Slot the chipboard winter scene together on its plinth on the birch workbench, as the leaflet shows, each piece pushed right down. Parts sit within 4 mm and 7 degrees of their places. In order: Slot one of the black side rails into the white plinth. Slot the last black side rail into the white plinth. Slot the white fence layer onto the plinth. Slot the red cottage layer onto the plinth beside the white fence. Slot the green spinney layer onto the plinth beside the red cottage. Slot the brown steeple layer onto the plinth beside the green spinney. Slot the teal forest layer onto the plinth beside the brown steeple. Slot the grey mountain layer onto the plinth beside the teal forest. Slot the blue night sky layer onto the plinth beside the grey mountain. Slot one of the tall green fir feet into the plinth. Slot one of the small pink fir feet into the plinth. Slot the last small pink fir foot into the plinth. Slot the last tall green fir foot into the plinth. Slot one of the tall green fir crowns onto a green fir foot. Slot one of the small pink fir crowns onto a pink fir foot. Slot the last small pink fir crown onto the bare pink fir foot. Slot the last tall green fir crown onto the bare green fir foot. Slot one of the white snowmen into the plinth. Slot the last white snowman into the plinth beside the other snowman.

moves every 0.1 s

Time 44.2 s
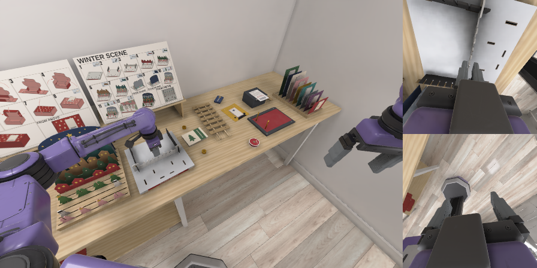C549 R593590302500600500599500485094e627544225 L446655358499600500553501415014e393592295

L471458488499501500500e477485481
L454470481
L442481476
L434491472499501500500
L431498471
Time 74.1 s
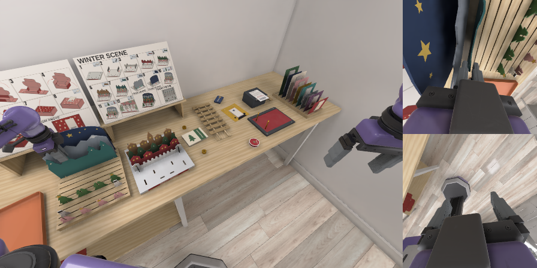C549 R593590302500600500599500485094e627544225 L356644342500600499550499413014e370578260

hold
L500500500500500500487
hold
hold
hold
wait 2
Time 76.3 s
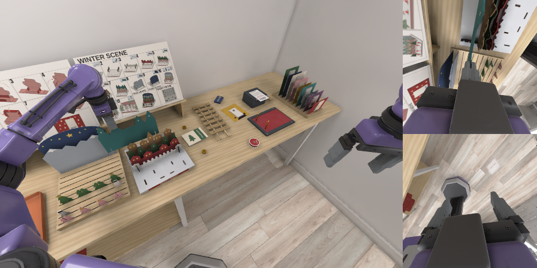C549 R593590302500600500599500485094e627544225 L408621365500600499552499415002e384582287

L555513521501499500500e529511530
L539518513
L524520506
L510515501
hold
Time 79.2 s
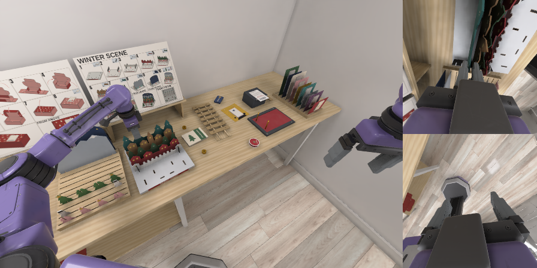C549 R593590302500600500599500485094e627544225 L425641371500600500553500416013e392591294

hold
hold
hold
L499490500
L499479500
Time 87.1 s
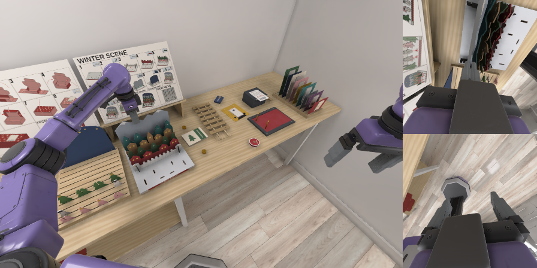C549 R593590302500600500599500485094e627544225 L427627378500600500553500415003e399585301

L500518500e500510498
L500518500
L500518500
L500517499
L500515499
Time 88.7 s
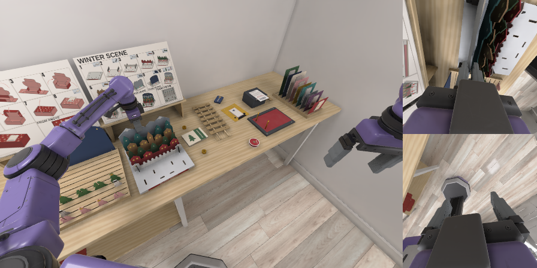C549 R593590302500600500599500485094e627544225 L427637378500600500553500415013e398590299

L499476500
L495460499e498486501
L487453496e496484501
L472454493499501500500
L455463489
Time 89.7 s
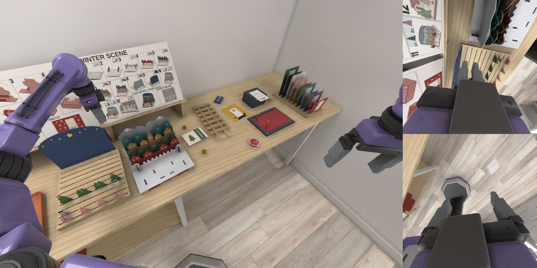C549 R593590302500600500599500485094e627544225 L393616370501600498551498414013e386581290

L423501481499501500500e485496482
L428503482499501500500
L436506484499501500500
L452509488499501500500
L467510492
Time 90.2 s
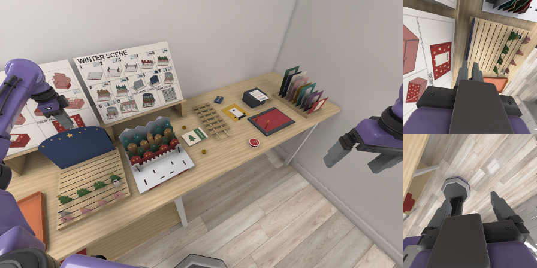C549 R593590302500600500599500485094e627544225 L364618362502600497550496413013e381579284

L483507496
hold
hold
hold
hold
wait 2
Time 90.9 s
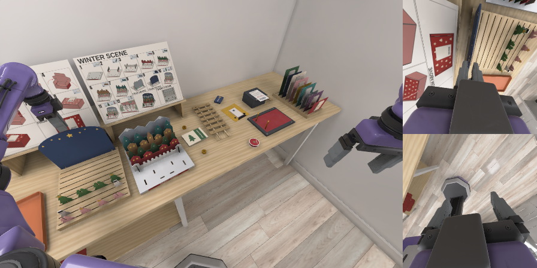C549 R593590302500600500599500485094e627544225 L359620361502600497550496413013e381579284

L500510500
L500519500
L500526499
L500524499
L500516499
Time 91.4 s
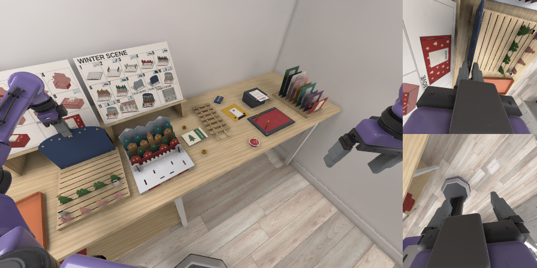C549 R593590302500600500599500485094e627544225 L359628361502600496550496413013e381581282

hold
hold
L500500500
L500500500501500500487
hold
hold
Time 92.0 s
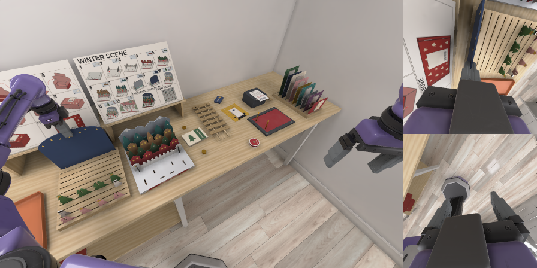C549 R593590302500600500599500485094e627544225 L359629361502600497550497413003e380582282

L500500500500500500500
hold
hold
L500489500
L501477500
L502459499e502491504
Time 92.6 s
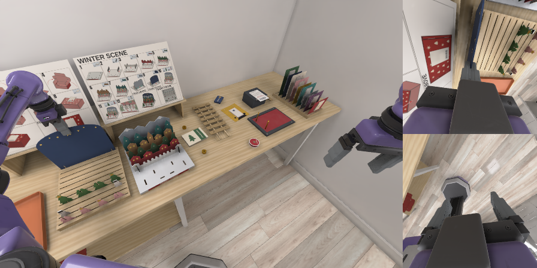C549 R593590302500600500599500485094e627544225 L360624361502600497550497413003e380581282

L505450499e504490506
L518449503e505488509
Re500499499 L533457510e508485511
L552471519500499500500
L564483525
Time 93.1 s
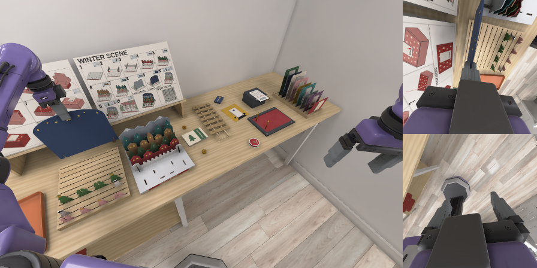C549 R593590302500600500599500485094e627544225 L369607364501600497550497413003e383575286

L572492529501499500500
L575497530501499501500
L575499530e529499527
L575499529501499500500e534498530
L574501529501499500500e538500528
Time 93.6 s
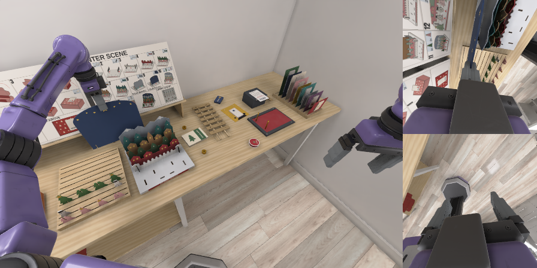C549 R593590302500600500599500485094e627544225 L403606378501600498552498414003e394574297

L572503528502498500500e540499528
L566508524
L556513518
L539518510
L524519504
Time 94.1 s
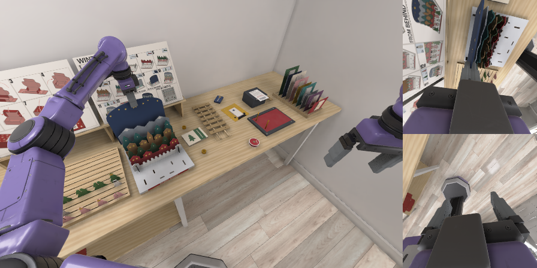C549 R593590302500600500599500485094e627543225 L428610387500600500553500415003e408573307

L510515501
hold
hold
hold
hold
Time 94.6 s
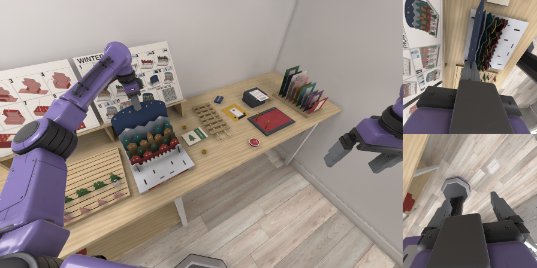C549 R593590302500600500599500485094e627544225 L430613387500600500553500415003e409575307

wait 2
L500500499
L500500499
L500502499
L500505499
L500511499
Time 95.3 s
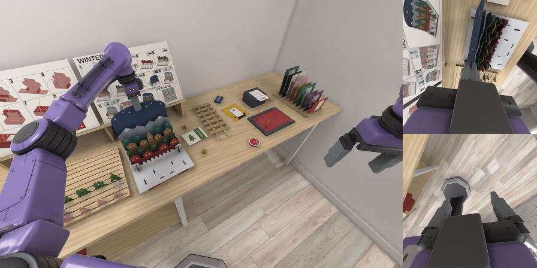C549 R593590302500600500599500485094e627544225 L430614387500600500553500415003e409575307

L500517499
L500521500e498512498
L499522500e498514498
L500521500
L500519500
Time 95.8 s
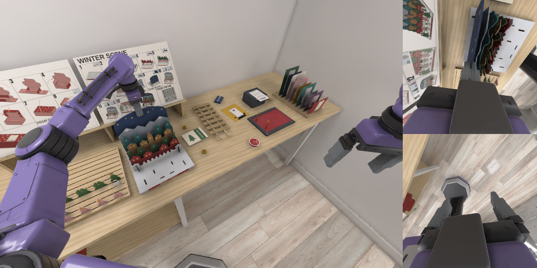C549 R593590302500600500599500485094e627544225 L430622386500600500553500415003e408580306

L500512500
L500506499500500501500
hold
hold
L499501500500500500500
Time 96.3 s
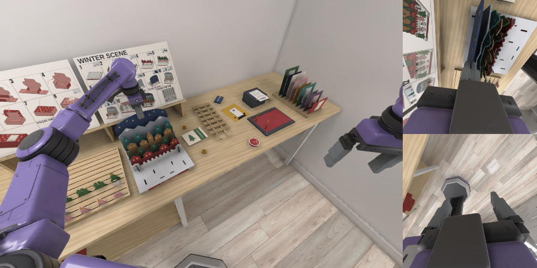C549 R593590302500600500599500485094e627544225 L430625386500600500553500415003e407581306

hold
hold
L500501500500500500510
hold
hold
hold
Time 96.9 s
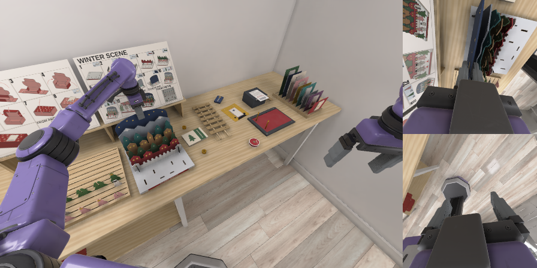C549 R593590302500600500599500485094e627544225 L430625386500600500553500415013e407581306

L500500500
hold
hold
L500490500
L499478500
L498462497
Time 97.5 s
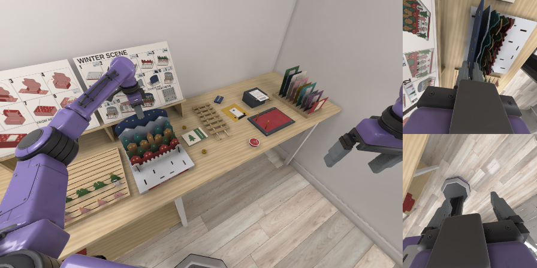C549 R593590302500600500599500485094e627544225 L430623386500600500553500415013e407580306

L495455492
L487464478e477489488
L477483463e459499476
L468508451499501500500e446510461
L464526445e443514451
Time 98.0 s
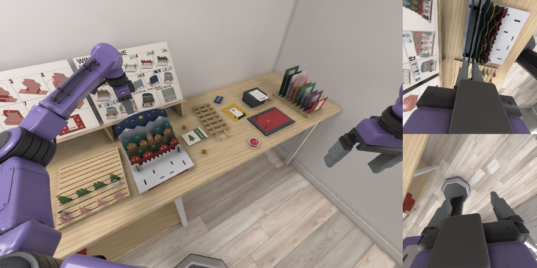C549 R593590302500600500599500485094e626544225 L425611378500600501553501415013e395577299

L464537443e447514446
L465541443499501500500e453511443
L466542443
L466542443499501500500
L465542443
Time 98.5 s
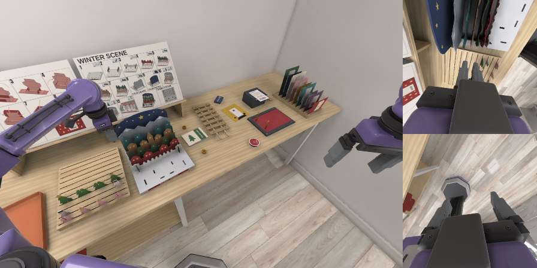C549 R593590302500600500599500485094e627544225 L409628352499600501552501414013e376580275

L465542443499501499500
L466542445499502499500
L469541449
L474540456
L478538464
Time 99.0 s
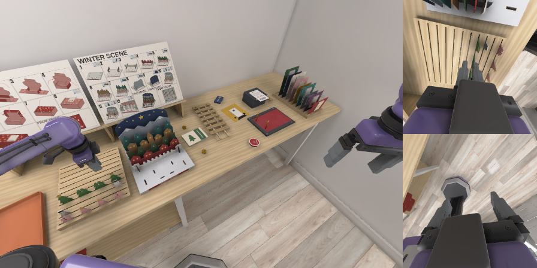C549 R593590302500600500599500485094e627544225 L396644331500600501550500413013e368574251

L485533475
L490527485
L496517493
hold
hold
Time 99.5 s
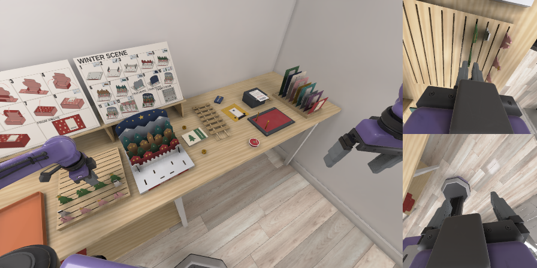C549 R593590302500600500599500485094e627544225 L391657322500600500550500413013e368573247

hold
hold
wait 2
L500509500500501501500
L500518501
L500524500
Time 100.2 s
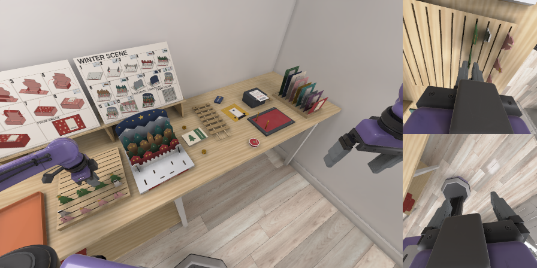C549 R593590302500600500599500485094e627544225 L391660323499600500549500413013e368573248

L499523501
L499516500
hold
L500501499500500500500
hold
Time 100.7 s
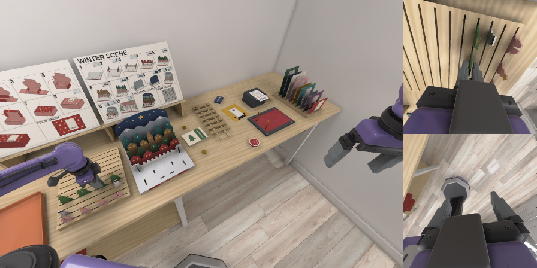C549 R593590302500600500599500485094e627544225 L391665322500600500549500413013e368575250

L500499499500500500487
L500500500
hold
hold
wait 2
L500489500
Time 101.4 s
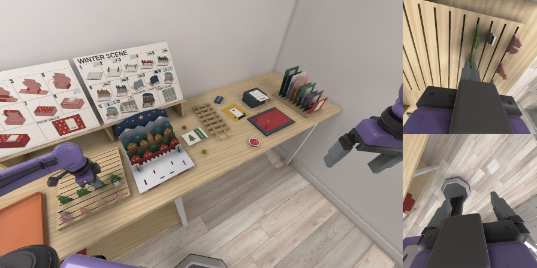C549 R593590302500600500599500485094e627544225 L391665322499600500549500413003e368575250

L500476500
L500458501
L502447501500499500500
L509442503499495500500e500491491
L520445507499490500500
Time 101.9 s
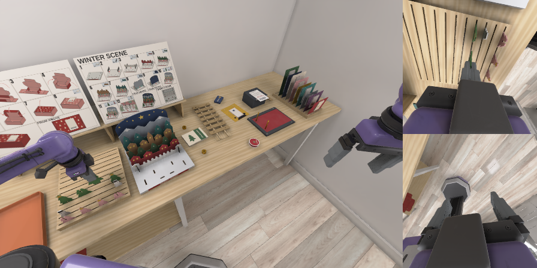C549 R593590302500600500599500485094e627544225 L391651323499600501550501413003e368572245

L536456512499482499500
L550469518499475500500
L561484523499468500500
L567495525500465500500
L570503526500463500500
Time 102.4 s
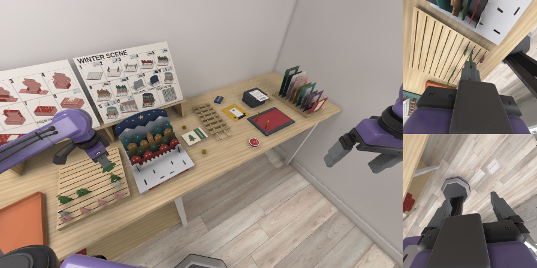C549 R593590302500600500599500485094e627544225 L412636330499600499579500438003e370576259

L571505526500463499500
L571506525500462499500
L571506526501462500500e534521557
L571506525501462500500e540520555
L571507525501463500500
